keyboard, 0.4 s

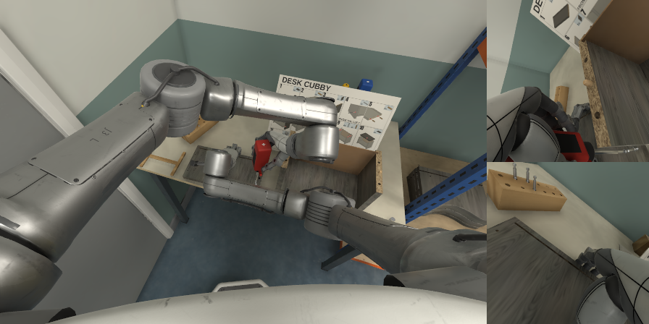R -67 769 480, -1 100 -3, 26 3 96, 104, tips 6 -37 116, 25 137 118, 7 136 118, -12 136 115. L 62 590 402, -52 85 -14, 21 -3 -98, 35, tips 14 -22 134, 26 -73 135, 6 -74 135, -11 -75 131. Base. Head -5 56. Camera 1575, 0 83 56, 100 0 0

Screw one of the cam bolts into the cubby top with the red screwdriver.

L> x15
